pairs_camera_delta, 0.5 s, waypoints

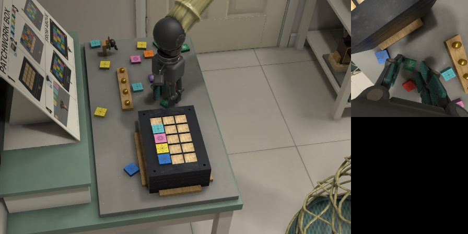R -25 -63 1496, -4 68 74, -80 -46 38, 44. Camera 1916, 3 -68 -74

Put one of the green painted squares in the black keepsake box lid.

position x=+0 y=+9 z=+11 rotation rx=-0.1 ry=+0.0 rz=+0.0
